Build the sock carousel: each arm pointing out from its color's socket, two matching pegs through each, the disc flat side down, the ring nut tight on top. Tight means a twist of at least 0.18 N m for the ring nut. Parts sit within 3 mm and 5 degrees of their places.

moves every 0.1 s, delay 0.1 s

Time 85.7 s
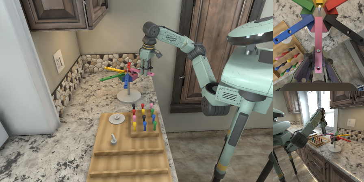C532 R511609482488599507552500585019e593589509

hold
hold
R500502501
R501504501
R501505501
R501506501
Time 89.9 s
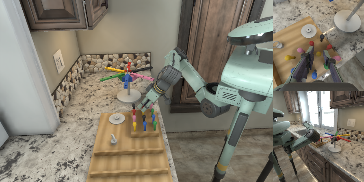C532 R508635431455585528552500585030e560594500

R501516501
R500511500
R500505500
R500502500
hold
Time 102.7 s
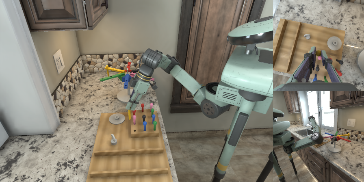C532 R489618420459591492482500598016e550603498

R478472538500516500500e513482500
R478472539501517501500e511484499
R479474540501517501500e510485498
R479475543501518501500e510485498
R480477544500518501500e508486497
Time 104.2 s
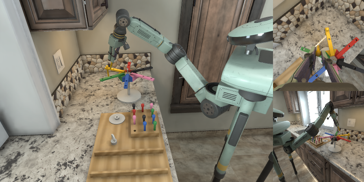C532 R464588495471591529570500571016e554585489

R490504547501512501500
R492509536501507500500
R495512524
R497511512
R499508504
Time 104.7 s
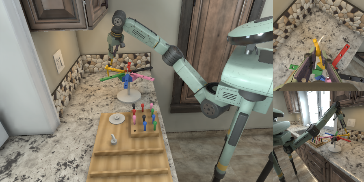C532 R461592512474591533578500562016e552588489

R500505500
R500503499
hold
hold
hold
R499500500497500498500
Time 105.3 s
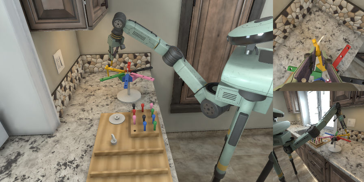C532 R461594512474591533578500562016e552589490

R499500501495500496500
R498500501494500494500
R498498501493500494500
R499497501494500495500
R501500500496500496500e477497459
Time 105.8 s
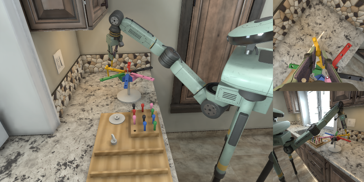C532 R460593513481596522578501563016e541587476

R501502500
hold
hold
hold
R500500499
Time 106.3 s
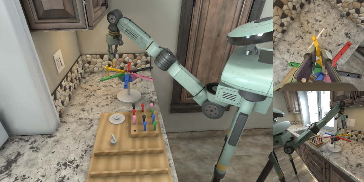C532 R461594513484597520578500563016e538587472

hold
hold
hold
R500500500500500499500
hold
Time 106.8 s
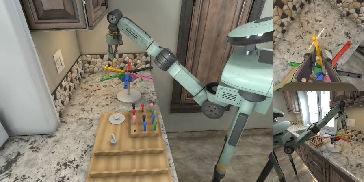C532 R461594513484597520578500563016e538587471

hold
hold
hold
hold
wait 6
R500493500501500502500e504498506
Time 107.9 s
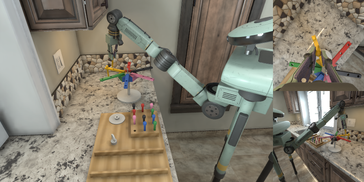C532 R461594513484597520578500563016e537587470

R499486501502500505500e509496512
R500482500503499508500e519498530
R501481499504499511500
R506478495505497513500
R513474489506495515500
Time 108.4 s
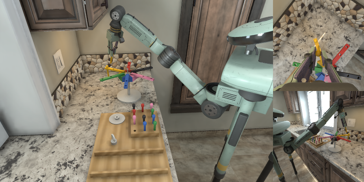C532 R461586513472592526577506564016e549586485

R523477479506494514500
R532487470505492512500
R535498464504491507500e537509531
R535506463503491502500e527507521
R534512461501491497500e516507513
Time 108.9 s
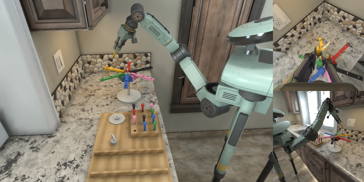C532 R475578498449580532566512574016e570590503

R534516460500491493500e508506508
R532518460498491489500e500503502
R530519459497492487500e494501498
R528521458496493486500e494497495
R526521458495495485500e498491493
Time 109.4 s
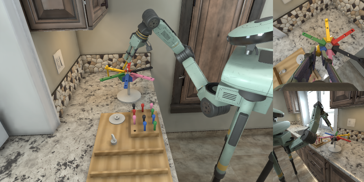C532 R492587475457588523554505584016e572591504

R525522456494497485500e497489491
R523523457493499486500e493493491
R521526456493500486500e488498492
R518527456493500486500e483501491
R514530457493500487500e480504492
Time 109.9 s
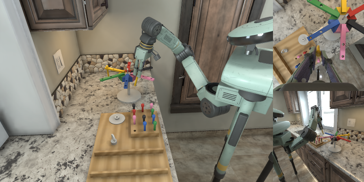C532 R503601451480597511552501585016e568588500

R510535460494500488500e480508494
R507539466495500490500
R504543474495500492500
R501541483496500495500
R500532492
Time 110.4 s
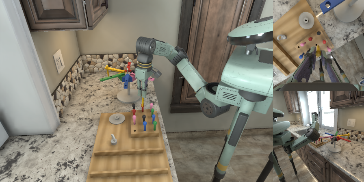C532 R507621433497600501553500585016e559595500

R500522497499499499500
R500513499
R499507500
R500504500
R500501500
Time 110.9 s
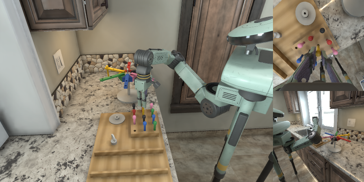C532 R507630432499600500552501585016e558599501

hold
hold
R500501500
R500507500
R500513500e502503503
R500516500
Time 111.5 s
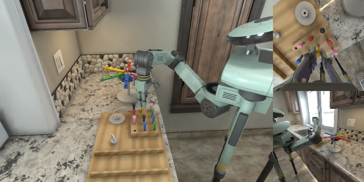C532 R507632432499600500552501585016e558600502

R500516500
R500513501
R500509501
R500504500
hold
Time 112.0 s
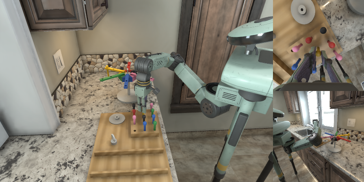C532 R507639432499600500552501585016e558603503

hold
R500500500500500500514
hold
hold
hold
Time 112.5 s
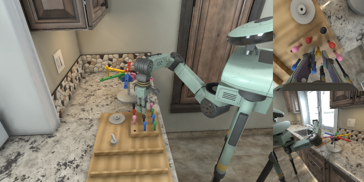C532 R507639432499600500552501585030e558602503

hold
R500500500502500503500
R500500500503500506500
R501500500504500508500
R501501500505500509500
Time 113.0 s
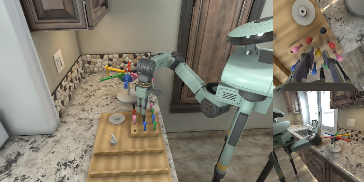C532 R507639432491600504552501585030e559601503

R502501499505500509500
R501501499505500509500
R501500499505500509500
R501500499505500509500
R501501499505500509500
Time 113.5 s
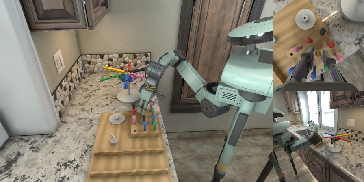C532 R508640432475596515552501585030e562597503

R501501499505500509500e500497498
R501500499504500507500e495503499
R501500499502500505500e494506499
R500500500501500503500
hold
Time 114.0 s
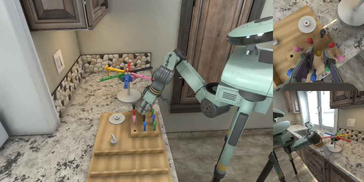C532 R508640431464591521552501585030e561597502

R500500500501500501500
hold
hold
hold
R500500500500500499483
hold
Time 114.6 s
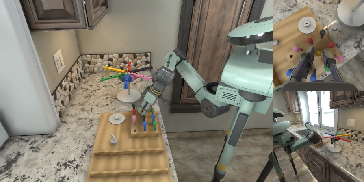C532 R508640431463591522552501585030e561597502

hold
hold
hold
hold
hold
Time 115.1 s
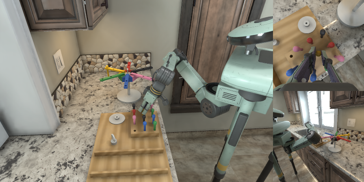C532 R508640431464591522552500585017e561597502

R500500500500500500495
R500495500
R500486500
R500479500
R500477500
R500482500
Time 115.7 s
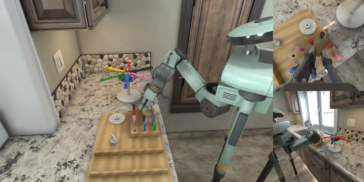C532 R508633431464591521552500585016e562594501

R500491500
hold
hold
R500491505
R500480510
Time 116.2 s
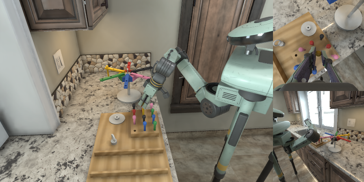C532 R508630431464591522552500586016e562593501

R498470517499501501500
R495464523499502501500
R491461528499504502500
R487460533500506502500
R484463535500507502500
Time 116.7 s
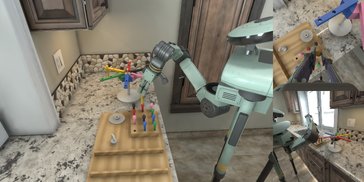C532 R506611443463590521555503583016e569592503

R481466536499508503500e512493501
R478469539498508503500e510493501
R476472540498508503500e506494499
R474476541499508503500
R472479541499508503500
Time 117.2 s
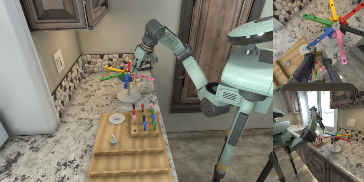C532 R495594465463590523567508574016e572589503

R471482541499508502500
R469485541500508501500
R467489542500507501500e490493489
R466492541501506501500e487494488
R465496542502504500500e482496486
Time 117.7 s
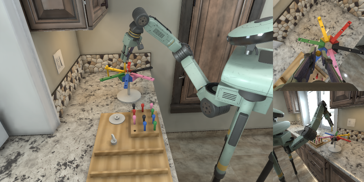C532 R480586488465590526576511564016e566586498

R464501541502502499500e478499484
R464506540503500498500e475501482
R467511536504500497500
R475515526505500497500
R483517516504500497500
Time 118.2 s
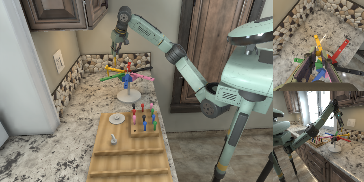C532 R464588510471591530578504562016e553587489

R491515508
R497510502501500499500
R499505500
R500503499
hold
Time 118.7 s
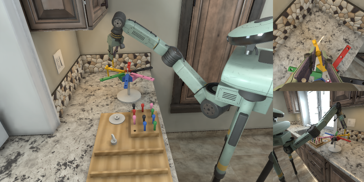C532 R460594513474591533578500562016e551589489

hold
hold
hold
R500502500
R500505501
R500507501
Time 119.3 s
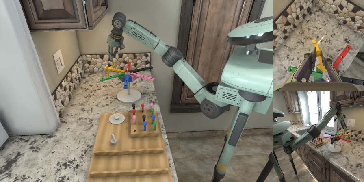C532 R461595513474591533578500562016e552590490

R500509500
R500512499
R500515500
R500519501e507508512
R500521500499500500500e506509512
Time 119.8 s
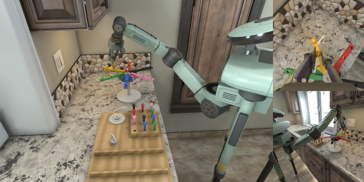C532 R461601513474591533578500562016e554594495

R500522500e506510512
R500521500
R500516500
R500511500
R501505500
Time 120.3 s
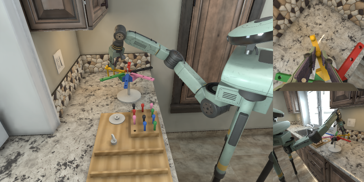C532 R461612513474591532578501562016e556599500

hold
R500500500
hold
R500500500500500500513
hold
hold
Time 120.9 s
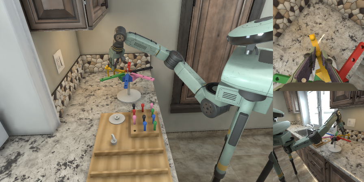C532 R461612513474591532578501562019e557599501

hold
hold
hold
R500498500
R500490499500499500500
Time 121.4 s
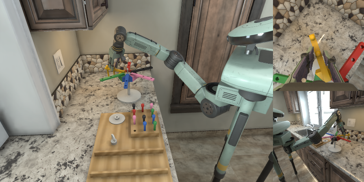C532 R461612513474591532578501562030e557599500

R503480495500498500500
R513477483500496500500
R523480470499493499500e514489503
R530489463498490498500e520493509
R533496458498489498500
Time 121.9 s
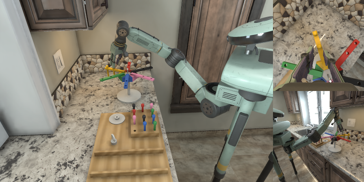C532 R467603504472591529573501568030e562594501

R535502456498489498500
R535506456498488498500e516505512
R536510455498487498500e514506511
R535512457498487497500e510508510
R534514458498488497500e506508508
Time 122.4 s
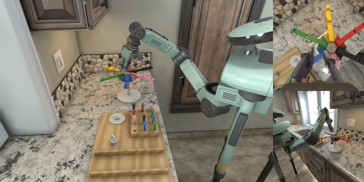C532 R485605479468593520556501583030e570597507

R534515458498488497500e506507507
R534517459499487497500e513497504
R535519458499487497500e513495503
R535520458499488497500e505501503
R533522459498489497500e498506502
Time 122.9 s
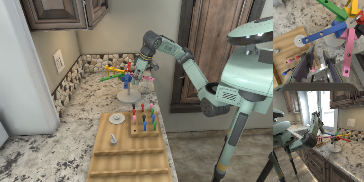C532 R502614456468594512535500593030e575597509

R532525460498489497500
R532527462499490497500
R529531465499494498500
R525534471499497499500
R515533482
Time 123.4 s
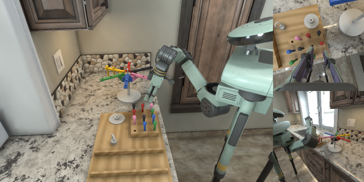C532 R518628435469595507521500598030e572600509

R506529493
R501520499
R500512500
Re502500501
hold
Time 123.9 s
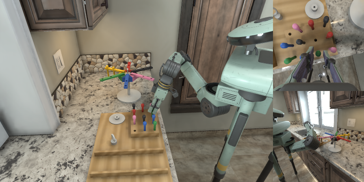C532 R520640432470595506520501598030e571603510

R500500500
hold
R500500500500500500483
hold
hold
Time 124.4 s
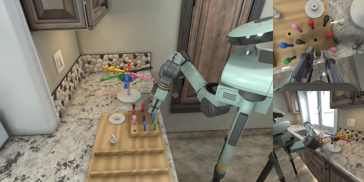C532 R520640432470595506520501598026e572603510

hold
hold
hold
R500499500
R500491500500500500495
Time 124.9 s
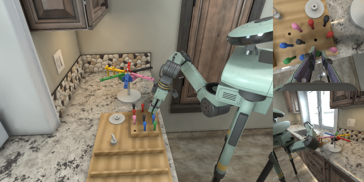C532 R520640432470595506520501598017e572603510

R500482500
R500478500
R500478500
R500486500
hold
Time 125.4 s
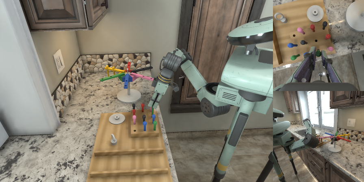C532 R520630432470595506520501598016e571599509

hold
hold
hold
R492495501
R482488503
R473482504
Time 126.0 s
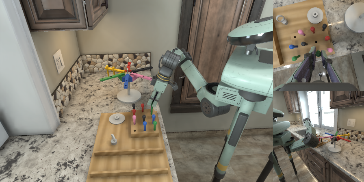C532 R517627433470595505520501598016e570598508

R466477505
R462474506
R458472508e487488485
R457472511e488488485
R458473513e487490485
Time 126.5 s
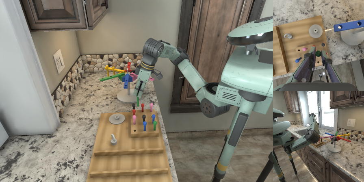C532 R496613438471595505520501598016e562593501

R457475515e486492484
R457476518e486493484
R459478521e486493484
R458479524e486494483
R459482527e486495483
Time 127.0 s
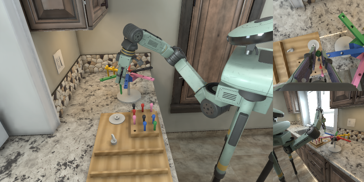C532 R474601449471595505520501598016e554589492

R460483530e486495482
R462486532e486496481
R464488534e485497480
R467491536e485498479
R470494536e485499478
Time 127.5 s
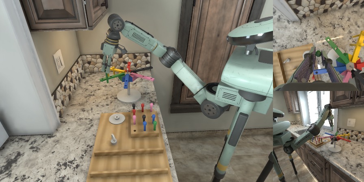C532 R455593468471595505520501598016e545587481

R477497531
R484499522
R491502513
R496504506
R499504502
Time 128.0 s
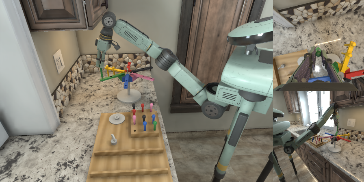C532 R448593479470595506520501598016e540588475

R500502500
hold
hold
R500503500
R500506500
R500508500
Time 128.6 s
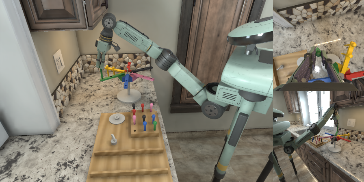C532 R448595479470595506520500598016e540589477

R500509500
R500512500
R500515500
R500519500499500500500
R500522500e506509516
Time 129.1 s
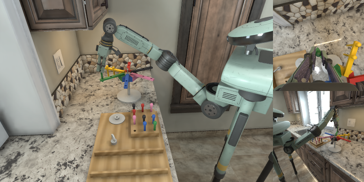C532 R448603478470595505520501598016e542593483

R500522500e506509515
R501520500
R500516500500500500500
R500512500
hold
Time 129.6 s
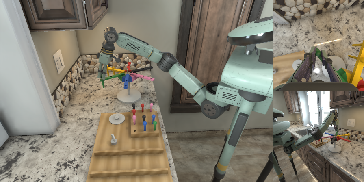C532 R448612478469595505520501598016e544598489

R500501500
hold
hold
R500501500500500500514
hold
hold
